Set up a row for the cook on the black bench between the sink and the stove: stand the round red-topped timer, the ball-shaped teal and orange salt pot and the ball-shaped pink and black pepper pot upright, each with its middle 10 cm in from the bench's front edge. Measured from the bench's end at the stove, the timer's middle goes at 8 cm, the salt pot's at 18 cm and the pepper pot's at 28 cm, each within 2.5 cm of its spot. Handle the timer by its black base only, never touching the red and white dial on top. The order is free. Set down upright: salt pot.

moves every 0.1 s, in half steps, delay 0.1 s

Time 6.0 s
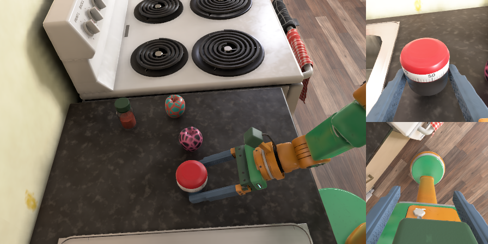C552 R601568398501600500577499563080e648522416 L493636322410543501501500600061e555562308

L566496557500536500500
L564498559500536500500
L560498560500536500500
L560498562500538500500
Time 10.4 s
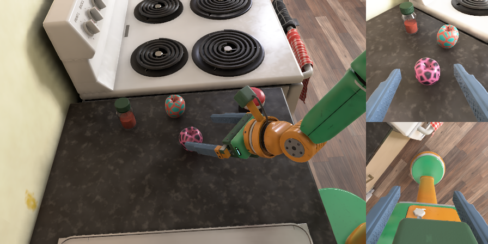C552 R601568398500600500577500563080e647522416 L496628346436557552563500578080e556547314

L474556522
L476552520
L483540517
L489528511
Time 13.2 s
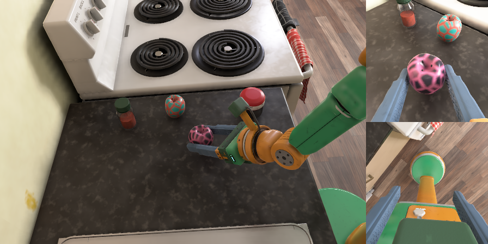C552 R601568398501600500577499563080e648522416 L500634344436557552563500577050e555551313

L598496443500504500500
L598500445
L592506452
L583514462500502498500
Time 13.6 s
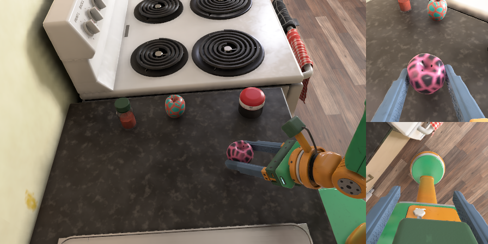C552 R601568398501600500577499563080e647522416 L518634334437557553564500577050e557549312

L566526473500504498500
L547534481
L527534490
L512528495
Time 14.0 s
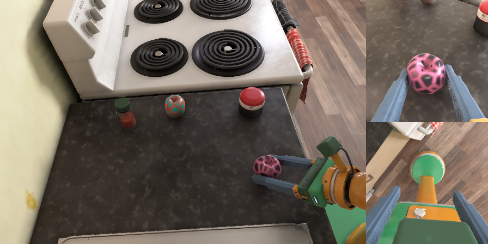C552 R601568398501600500577499563080e647522416 L530639328438557554566500576050e556556309

L506516498
hold
hold
hold
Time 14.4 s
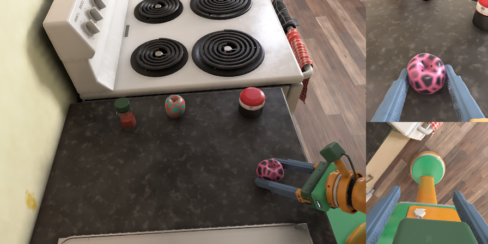C552 R602568398500600500577500563080e647522416 L531641328438556554566500576050e555560308

L498506500498500500530
hold
hold
hold
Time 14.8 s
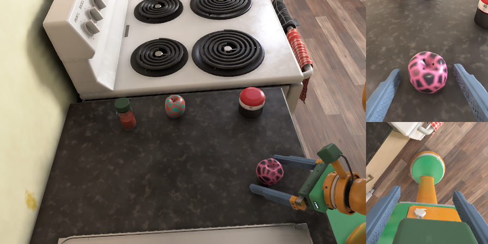C552 R601568398501600500577499563080e647522416 L530642328438557554566500576080e555560308

hold
hold
hold
hold
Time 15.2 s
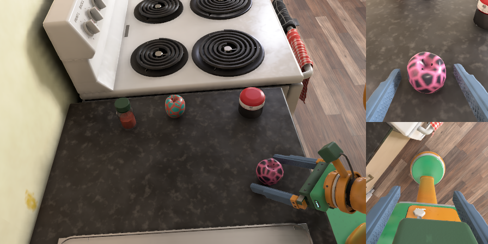C552 R601568398500600500577500563080e647522416 L531642328438557554566500576080e555560308

hold
hold
L504468500500500498500
L498436506498498498500
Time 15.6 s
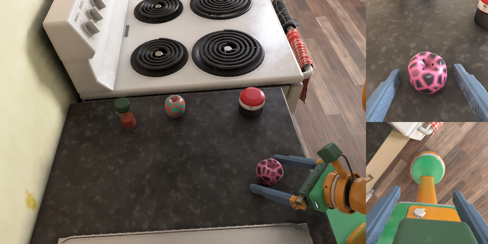C552 R601568398501600500577499563080e647522416 L531641328438557554566500576080e555560308

L472434530496498496500
L444448556494498496500
L431464569492498493500e509438547
L427476573492498493500
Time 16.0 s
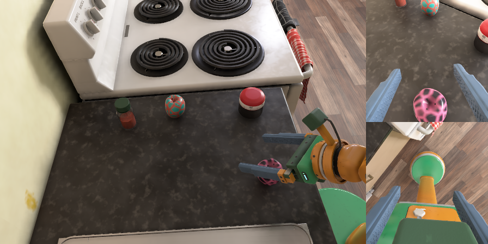C552 R601568398501600500577499563080e647522416 L522629335439562550564501577080e558544315

L426484577493498491500
L426490579493496491500
L428494579493494491500
L430496579493492491500
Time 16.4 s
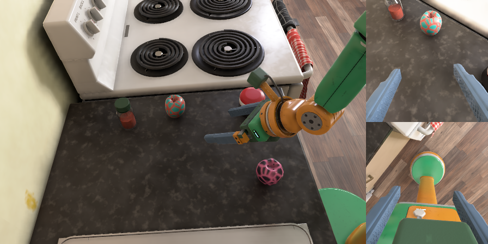C552 R601568398501600500577499563080e647522416 L506627352443569545563501578080e558537323

L432496579493492489500
L436498578495490490500
L445498568497490492500
L456498555498492494500
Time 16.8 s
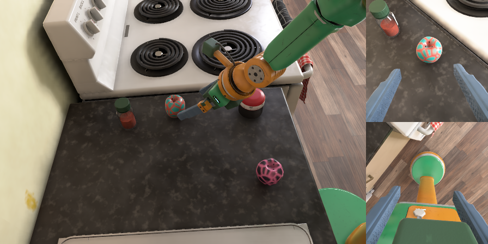C552 R601568398501600500577499563080e648522416 L490627370447577536557500582080e551541335

L476496530
hold
hold
L504498500
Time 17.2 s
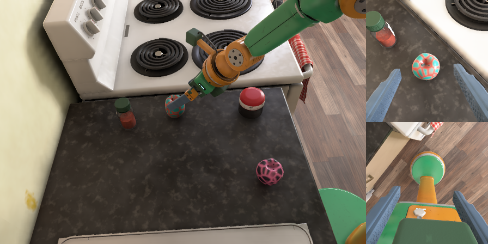C552 R601568398501600500577499563080e648522416 L487627373448578535555500583080e550543336

hold
L500504502
L492524505
L483546509
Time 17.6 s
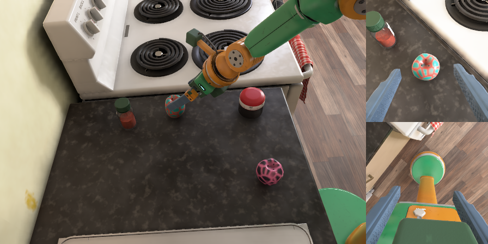C552 R601568398501600500577500563080e648522416 L486628374447577535555500583080e549543337

L479552511
L481550511
L485540509
L491528507
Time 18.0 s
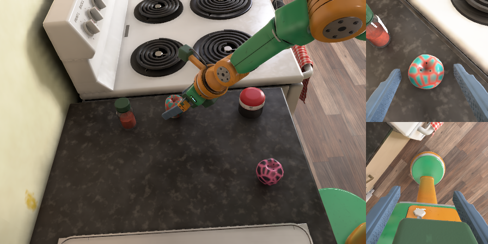C552 R601568398501600500577499563080e648522416 L481639376447578535555500583080e545553339

L498514504
hold
hold
L504498500500500500462
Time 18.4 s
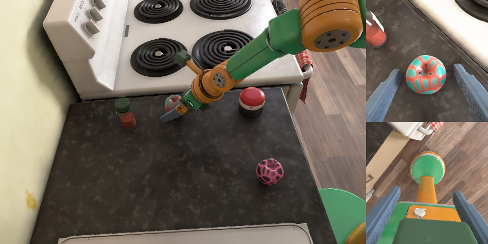C552 R601568398501600500577499563080e648522416 L480642377447577535555500584080e543558340

hold
hold
hold
hold
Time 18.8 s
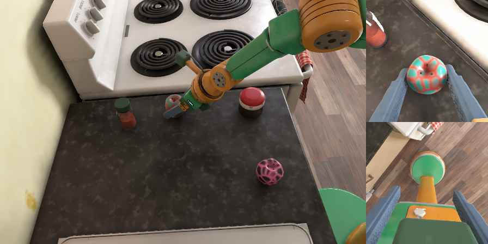C552 R601568398501600500577499563080e648522416 L480642377447577535555500584053e543558340

hold
L504494498
L504474498
L504456500
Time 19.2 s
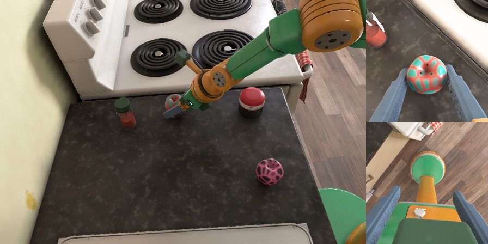C552 R601568398501600500577499563080e648522416 L480641377447578535555500584052e543557340

L506464500
L504484500
hold
hold
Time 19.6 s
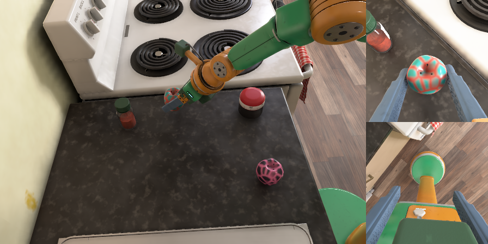C552 R601568398501600500577499563080e648522416 L480635377447577535555500584052e545553338

hold
hold
L508498499
hold
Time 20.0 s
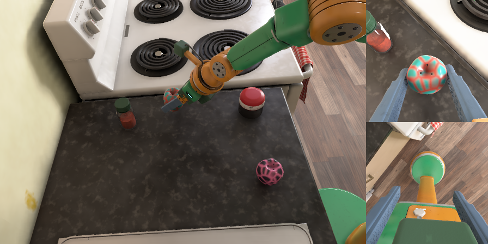C552 R601568398501600500577499563080e648522416 L480636377447578535555500584052e544553338

hold
hold
hold
L531496486500506502500
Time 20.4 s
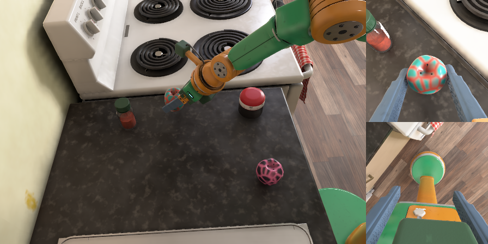C552 R601568398501600500577499563080e648522416 L480636377447578535555500584052e545553338

L562494468500512502500
L585494456500516500500
L598496451500518498500
R504500498 L602498451498518498500e529466464
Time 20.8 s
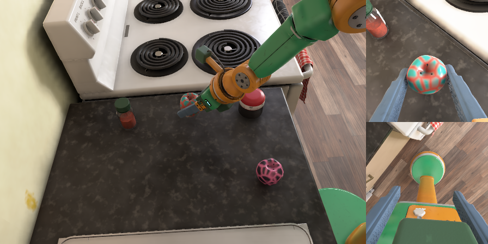C552 R601568398501600500577499563080e648522416 L493635370450577540562500578052e548546335

L602500453498520498500e528468470
L601502455498520498500
L601506457500520498500
L593510463500520498500
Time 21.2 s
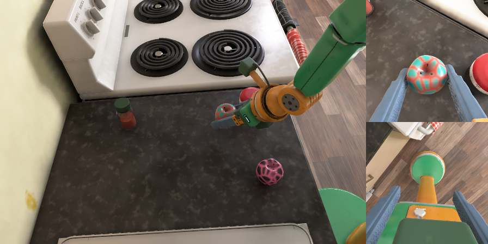C552 R601568398501600500577499563080e647522416 L514634360456577546573501569052e554539328

L581516468500518498500
L562526476498514498500
L545534483498510498500
L527532492
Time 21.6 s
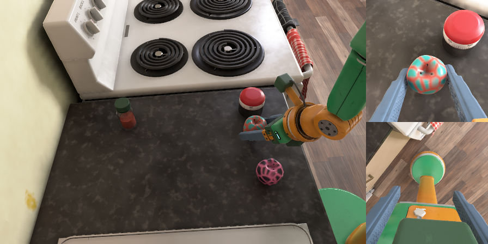C552 R601568398501600500577499563080e647522416 L529638353462577551580500560052e556540323

L512526497
L506514498
hold
hold
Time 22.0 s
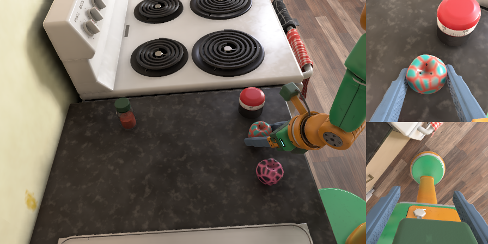C552 R602568398500600500577500563080e647522416 L531642353462577552581500559052e554545320

hold
L500506500500500498528
hold
L500504500
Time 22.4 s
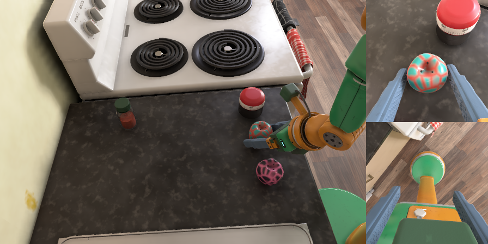C552 R601568398501600500577499563080e647522416 L531643353463577552581500559070e554545320

hold
hold
hold
hold
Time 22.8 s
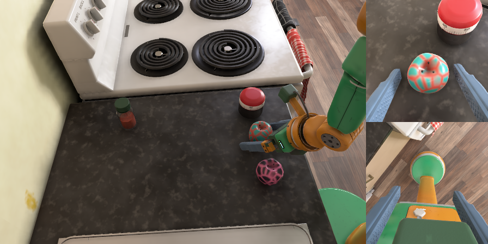C552 R601568398501600500577500563080e647522416 L531643353463577552581499559080e553545320

hold
hold
hold
hold
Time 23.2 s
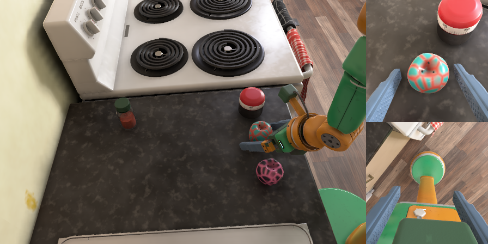C552 R601568398501600500577499563080e647522416 L531643353463577552581499559080e553545320

L502500502e495500508
hold
hold
hold
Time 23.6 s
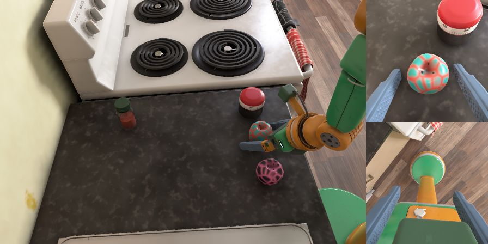C552 R601568398501600500577499563080e647522416 L531643353463577552581499559080e553545321

L513470487
L524442472
L535428460
L543428453
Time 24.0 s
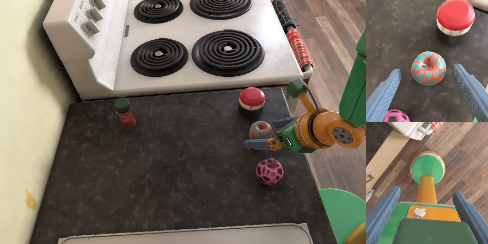C552 R601568398501600500577499563080e647522416 L534633347463577551581500559080e558536325

L548436445
L550450441
L546464445e510490501
L539478453e496504500
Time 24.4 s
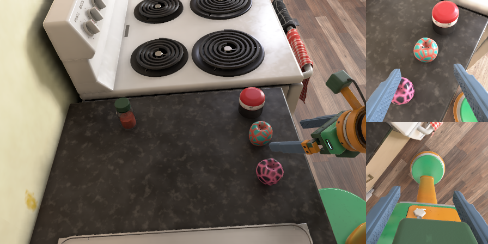C552 R601568398501600500577499563080e647522416 L543622337462577552581500559080e564530327

L526490472e492508499
hold
hold
hold
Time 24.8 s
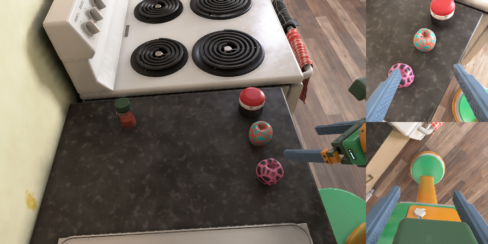C552 R601568398501600500577499563080e647522416 L547620332463577552581500559080e563530327

hold
hold
hold
hold
